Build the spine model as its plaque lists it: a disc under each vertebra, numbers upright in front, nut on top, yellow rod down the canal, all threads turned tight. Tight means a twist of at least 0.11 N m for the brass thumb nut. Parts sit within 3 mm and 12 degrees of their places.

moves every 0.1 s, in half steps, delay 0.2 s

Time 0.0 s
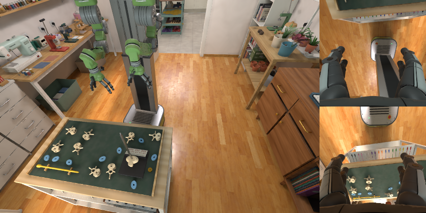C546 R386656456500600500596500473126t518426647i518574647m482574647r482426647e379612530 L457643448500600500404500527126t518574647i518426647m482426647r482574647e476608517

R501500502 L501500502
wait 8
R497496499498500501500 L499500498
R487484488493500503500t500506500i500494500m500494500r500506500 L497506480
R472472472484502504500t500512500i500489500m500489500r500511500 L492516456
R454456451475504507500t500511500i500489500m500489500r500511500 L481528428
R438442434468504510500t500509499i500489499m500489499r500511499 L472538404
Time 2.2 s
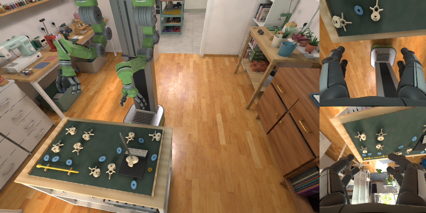C546 R347626420484587453595500468072t518451647i518539641m482539641r482461641e373610514 L447658415500600500404500527126t518574647i518426647m482426647r482574647e468611488

R449432479479502508500t500509491i500498496m500498496r500502496 L501498502
R468454489485502506500t500505494
R486478497491502504500t500505494
R498492501t500504495
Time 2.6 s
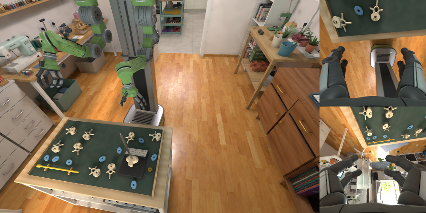C546 R335611413479578441594500467056t518462639i518534634m482534634r482466634e369608509 L447658415500600500404500527126t518574647i518426647m482426647r482574647e468612488

Rt500504500i500495499m500495499r500505499
Rt500499501i500500499m500500499r500500499
Rt500500499i500499500m500499500r500501500
Rt500500496i500502500m500502500r500498500
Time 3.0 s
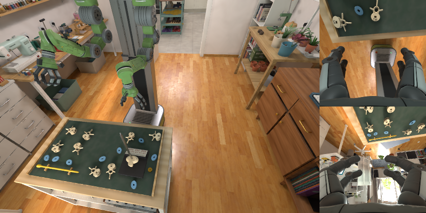C546 R334610413478577440594500466050t518466637i518532633m482532633r482468633e369608510 L447658415500600500404500527126t518574647i518426647m482426647r482574647e468612488

Rt500501497
R501498504 L501498504
hold
R501498504
hold
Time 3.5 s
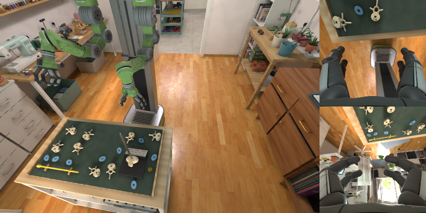C546 R334610413478577440594500466051t518466634i518534633m482534633r482466633e369608510 L447658416500600500404500527126t518574647i518426647m482426647r482574647e468612488

hold
B500500502
B502501508
B504502516
B505503525
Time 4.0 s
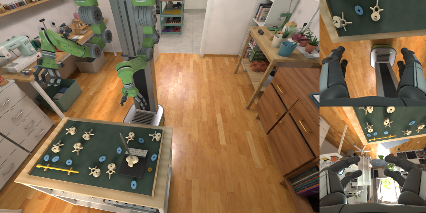C546 R336610412479577439594500467051t518466634i518534633m482534633r482466633e369608509 L448658416500600500403500526126t518574647i518426647m482426647r482574647e468612488

B507505533
B509506541
B510507548
B511507554
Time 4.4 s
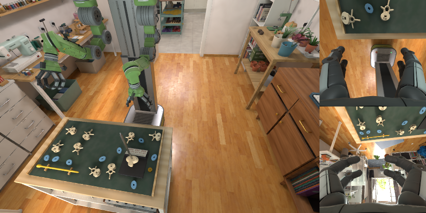C546 R350610400485577438597500477051t518466634i518534633m482534633r482466633e374608499 L461658414500600500401500516126t518574647i518426647m482426647r482574647e474612489

B512508560
B513509566
B515510571
B516511575
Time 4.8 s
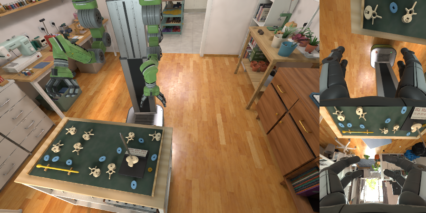C546 R379610382496577436600500494051t518466634i518534633m482534633r482466633e385608484 L486658416500600500400500498126t518574647i518426647m482426647r482574647e485612492

B516512577
B516512579
B516512581
B516512582
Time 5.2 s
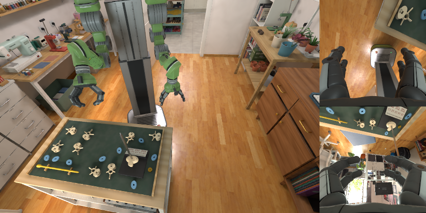C546 R421611366512577437598500518051t518466634i518534633m482534633r482466633e403608467 L518658424500600500403500475126t518574647i518426647m482426647r482574647e499612498

B516511581
B516511579
B516511576
B516511575
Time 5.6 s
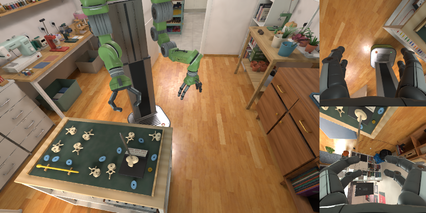C546 R468610361527577442591500542051t518466634i518534633m482534633r482466633e426608454 L547658441500600500412500452126t518574647i518426647m482426647r482574647e511612508

B515510571
B513509566
B512508559
B511508554
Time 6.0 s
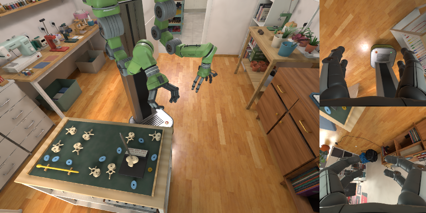C546 R514611367540577450578500562051t518466634i518534633m482534633r482466633e448608447 L572658464500600500427500432126t518574647i518426647m482426647r482574647e520612519

B510507547
B508505540
B507504531
B505503524
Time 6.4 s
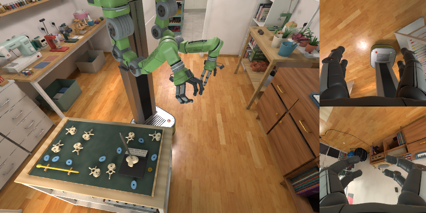C546 R537610375546577455570500572051t518466634i518534633m482534633r482466633e463608446 L582658478500600500436500424126t518574647i518426647m482426647r482574647e524612527

B503502515
B501501507
hold
hold
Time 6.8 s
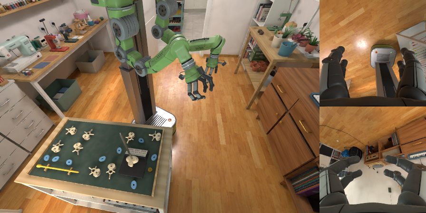C546 R546610378548577457566500575051t518466634i518534633m482534633r482466633e469608446 L585658484500600500440500420126t518574647i518426647m482426647r482574647e525612530

hold
hold
hold
hold
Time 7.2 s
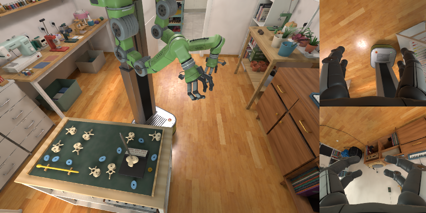C546 R545610378548577457566500575051t518466634i518534633m482534633r482466633e469608446 L585658484500600500440500420126t518574647i518426647m482426647r482574647e525612530

hold
hold
R484510491500506500500
R470526477500514500500
R453546462500524500500
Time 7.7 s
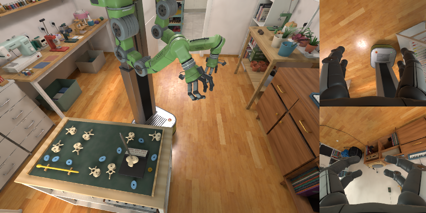C546 R545611378548577457567500575051t518466634i518534633m482534633r482466633e468609446 L585658484500600500440500420126t518574647i518426647m482426647r482574647e525612530

R440560450500530500500
R430568441500536500500
R425570439500538500500
R426574440498540501500
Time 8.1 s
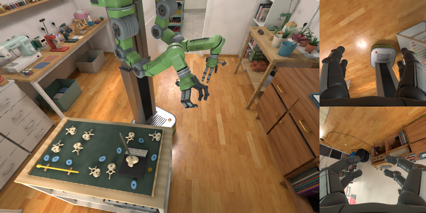C546 R532624366537577448582500558051t518466634i518534633m482534633r482466633e463614448 L585658484500600500440500420126t518574647i518426647m482426647r482574647e525612530

R427574442497540499500
R427574442497540499500
R427576442498542501500
R427576444498542501500
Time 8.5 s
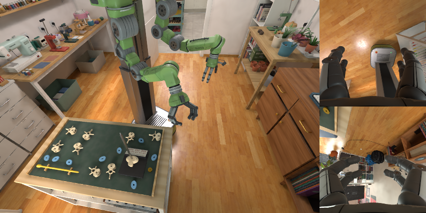C546 R518638355523577440594499535051t518466634i518534633m482534633r482466633e460620449 L585658484500600500440500420126t518574647i518426647m482426647r482574647e525612530

R429576448500542500500
R429578448500544500500
R428578450498544501500
R427576453498542501500
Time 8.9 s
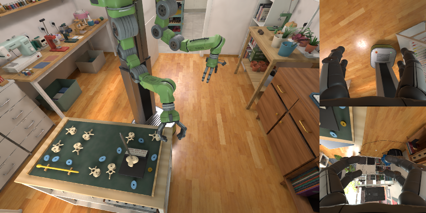C546 R501655342503577436600499504051t518466634i518534633m482534633r482466633e460623445 L585658484500600500440500420126t518574647i518426647m482426647r482574647e525612530

R425576454498542501500
R425576456498542501500
R423576456500540500500
R426568457500536500500
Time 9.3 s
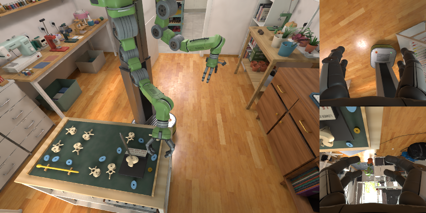C546 R482675330480577439595500468051t518466634i518534633m482534633r482466633e461625438 L585658484500600500440500420126t518574647i518426647m482426647r482574647e525612530

R432560462498532501500
R448544470498524501500
R467526480500516500500
R485510493
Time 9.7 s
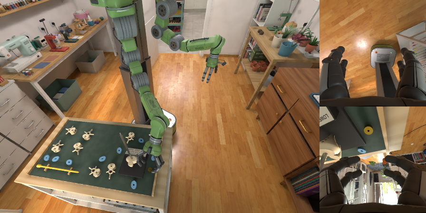C546 R469688322467577445586500448051t518466634i518534633m482534633r482466633e462624427 L585658484500600500440500420126t518574647i518426647m482426647r482574647e525612530

hold
hold
hold
hold
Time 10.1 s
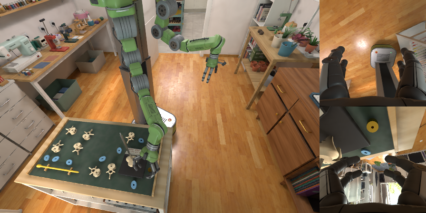C546 R465691320464577447583500444051t518466634i518534633m482534633r482466633e462623424 L585658484500600500440500420126t518574647i518426647m482426647r482574647e525612530

hold
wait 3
R499496503
hold
hold
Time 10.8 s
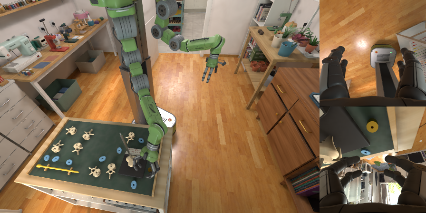C546 R466690320464577447583500444051t518466634i518534633m482534633r482466633e462623424 L585658484500600500440500420126t518574647i518426647m482426647r482574647e525612530

hold
R484498487
R465498470
R446502454
R435512448
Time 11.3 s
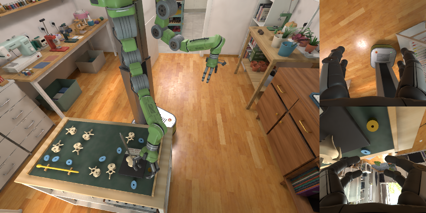C546 R463690318464577447583500444051t518466634i518534633m482534633r482466633e462622422 L585658484500600500440500420126t518574647i518426647m482426647r482574647e525612530

R436534456
R448556470
R469556486
R488542496
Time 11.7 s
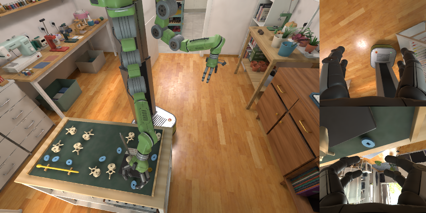C546 R449698307464577447583500444051t518466634i518534633m482534633r482466633e458618410 L585658484500600500440500420126t518574647i518426647m482426647r482574647e525612530

R497522503
hold
hold
hold
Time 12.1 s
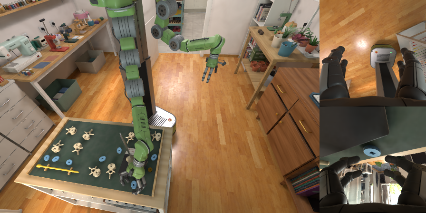C546 R447704306464577447583500444051t518466634i518534633m482534633r482466633e458616405 L585658484500600500440500420126t518574647i518426647m482426647r482574647e525612530

hold
hold
hold
R501508504t500506497i500494498m500494498r500506498
R501518504t500512497i500489498m500489498r500511498
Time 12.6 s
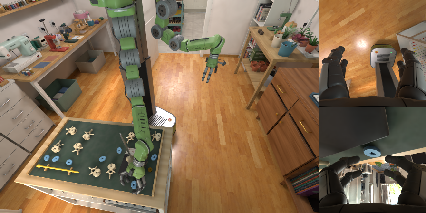C546 R447704306464577447583500444051t518466634i518534633m482534633r482466633e458616405 L585658484500600500440500420126t518574647i518426647m482426647r482574647e525612530

R501514504i500489498m500489498r500511498
R500508504t500507499i500494499m500494499r500506499e505476474
R498504507t500502499i500499499m500499499r500501499e504480481
Rt500503499i500497499m500498499r500502499
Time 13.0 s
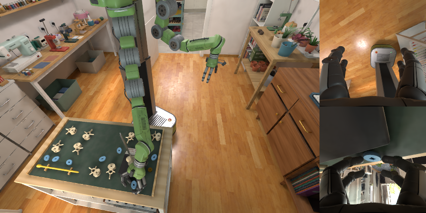C546 R448707306464577446583500444033t518476631i518525631m482524631r482476631e460611399 L585658484500600500440500420126t518574647i518426647m482426647r482574647e525612530

Rm500498499r500502499
hold
hold
R498488507500502500500
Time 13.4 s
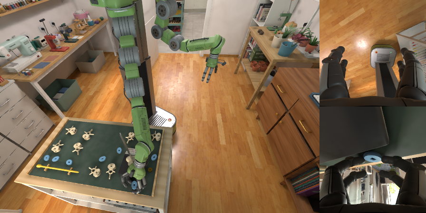C546 R448708306464577446583500444032t518477630i518526630m482522630r482478630e460610398 L585658484500600500440500420126t518574647i518426647m482426647r482574647e525612530

R498472505e497514531 Le502502499
R510446498498496501500
R525428499500492500500
R539406496500488500500
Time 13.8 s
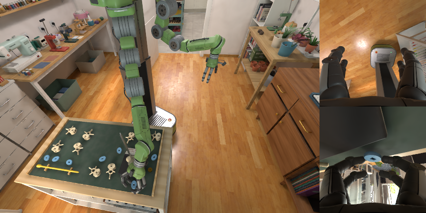C546 R449702306465577446583500445032t518477630i518526631m482522630r482478630e459612404 L585658483500600500439500420126t518574647i518426647m482426647r482574647e525612530

R548392492500482500500e506504543
R552384491498476501500
R545382496498472501500
R537378501500468500500
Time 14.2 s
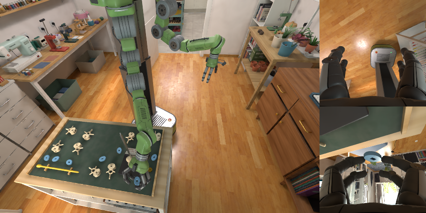C546 R459680304472577442590500456032t518477630i518526631m482522630r482478630e460612413 L585658484500600500440500420126t518574647i518426647m482426647r482574647e525612530

R528378506500468500500
R519376512500466500500
R511376517500464500500
R498380524500460500500
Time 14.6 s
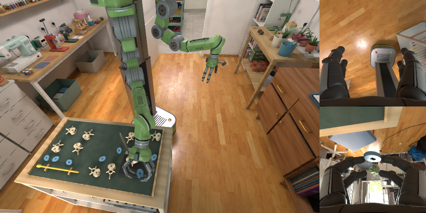C546 R466654305487577437598500479032t518477630i518526631m482522630r482478630e458607421 L585658484500600500440500420126t518574647i518426647m482426647r482574647e525612530

R491384531500458500500
R481390539500456500500
R471398547500454500500e470484516
R460418558500452500500e466502513 Le502500499
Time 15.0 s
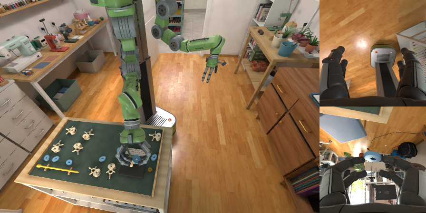C546 R465629312507576436599500511032t518477630i518526631m482522630r482478630e452601427 L585658484500600500440500420126t518574647i518426647m482426647r482574647e525612530

R451436568502450499500
R449464573502450499500
R449490575500454500500
R460506562500464500500
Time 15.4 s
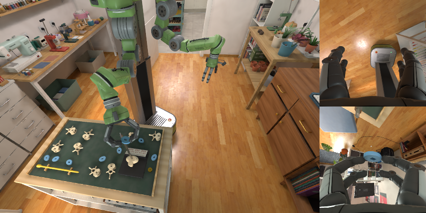C546 R457616326529576442589500546032t518477630i518526631m482522630r482478630e445601432 L585658484500600500440500420126t518574647i518426647m482426647r482574647e525612530

R473510542502476499500
R485508523502488499500
hold
hold
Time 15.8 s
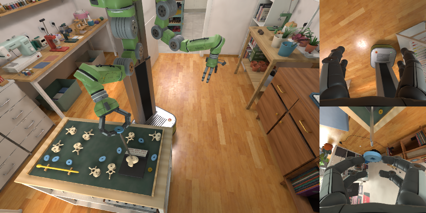C546 R451617336540576449578500562032t518477630i518526631m482522630r482478630e442601436 L585658484500600500440500420126t518574647i518426647m482426647r482574647e525612530

hold
Re493538477
hold
hold
hold
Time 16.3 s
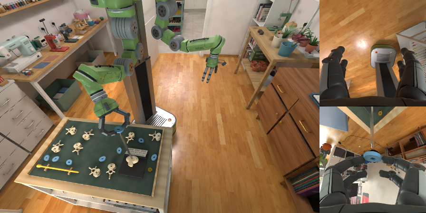C546 R450617336540576449578500562032t518477630i518526631m482522630r482478630e441601436 L585658484500600500440500420126t518574647i518426647m482426647r482574647e525612530

R499510503500502500500
R498522501502504499500
R498528501
R499530503
R499532503
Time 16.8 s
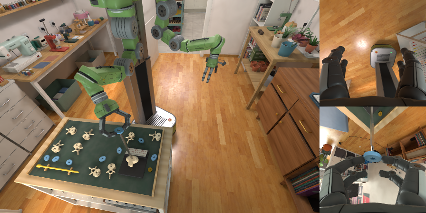C546 R450621336540577449579499561032t518477630i518526631m482522630r482478630e442603437 L585658484500600500440500420126t518574647i518426647m482426647r482574647e525612530

R499534503
R499540503
R499550503
R499560503
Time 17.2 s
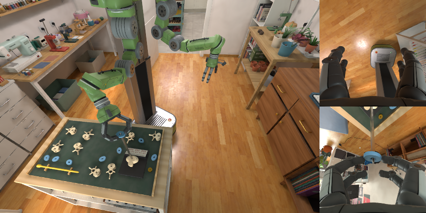C546 R450630336540577449579499561032t518477630i518526631m482522630r482478630e442607438 L585658484500600500440500420126t518574647i518426647m482426647r482574647e525612530

R499568503
R501572504
R500572504
R499574503
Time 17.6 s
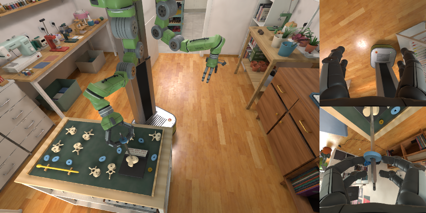C546 R450643336540577450579499561032t518477630i518526631m482522630r482478630e443613441 L585658484500600500440500420126t518574647i518426647m482426647r482574647e525612530

R499574503
R501572502
R499572503
R500574504
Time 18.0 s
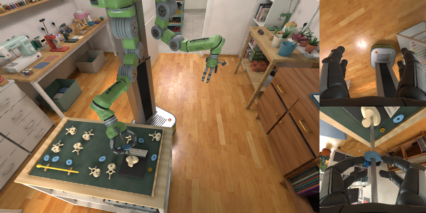C546 R450659336540577450579499561032t518477630i518526631m482522630r482478630e443618442 L585658484500600500440500420126t518574647i518426647m482426647r482574647e525612530

R499572503
R499572503
R499570503
R500560504
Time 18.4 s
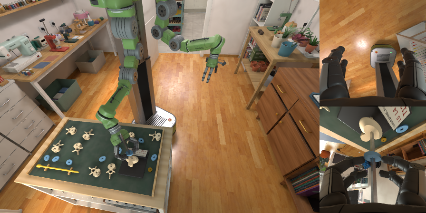C546 R450676336540577450579499561032t518477630i518526631m482522630r482478630e443623442 L585658484500600500440500420126t518574647i518426647m482426647r482574647e525612530

R499542503
R499522503
hold
Re501520508
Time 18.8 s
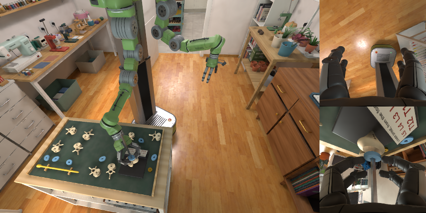C546 R450688336540577450579499561032t518477630i518526631m482522630r482478630e443626441 L585658484500600500440500420126t518574647i518426647m482426647r482574647e525612530

Re502518506
hold
R501498502
Rt500502499i500496499
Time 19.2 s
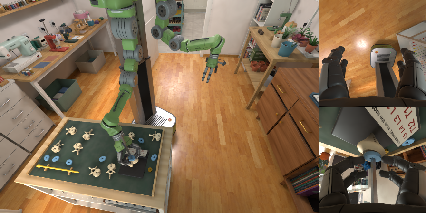C546 R450688336539577449580499561032t518477630i518526631m482522630r482478630e443628442 L585658484500600500439500420126t518574647i518426647m482426647r482574647e525613530

hold
Rt500501500i500498500
R501500502t500500501i500501500
Rt500499500m500501500r500499500
